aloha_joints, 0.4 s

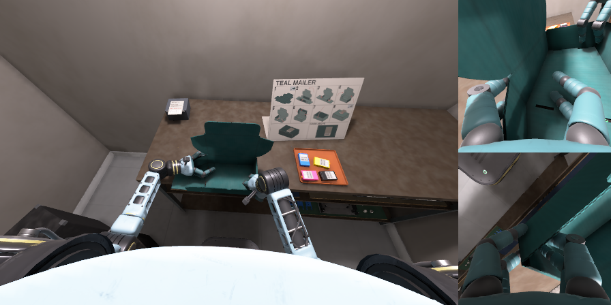R joints -14 -1 -24 120 -5 -91 -27, 356 -83 830, 24 12 -96, 64 72 26, 2, tips 20 -17 127, 19 1 120, -19 14 129, -19 -12 128. L joints 1 14 -3 76 94 -67 -22, 466 116 837, 35 -90 -25, -93 -30 -22, 54, tips 19 35 131, 19 -35 131, -19 -35 131, -19 35 131. Torso joints 765. Base. Head 4 56. Camera 116 6 1454, 56 3 -83, 6 -100 0
[0.016, 0.252, -0.051, 1.327, 1.643, -1.173, -0.378, 0.48, 0.019, 0.035, 0.131, 0.019, -0.035, 0.131, -0.019, -0.035, 0.131, -0.019, 0.035, 0.131, -0.252, -0.016, -0.411, 2.086, -0.088, -1.585, -0.467, 0.02, 0.020, -0.017, 0.127, 0.019, 0.001, 0.120, -0.019, 0.014, 0.129, -0.019, -0.012, 0.128, 0.765, 0.000, 0.000, 0.000, 0.062, 0.982]

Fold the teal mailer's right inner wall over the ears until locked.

[0.013, 0.243, -0.053, 1.310, 1.631, -1.157, -0.412, 0.46, 0.019, 0.035, 0.131, 0.019, -0.032, 0.131, -0.019, -0.035, 0.131, -0.019, 0.055, 0.131, -0.314, 0.011, -0.461, 2.117, -0.181, -1.467, -0.432, 0.00, 0.018, -0.003, 0.122, 0.019, -0.010, 0.115, -0.019, -0.019, 0.104, -0.019, 0.011, 0.115, 0.764, 0.000, 0.000, 0.001, 0.062, 0.982]
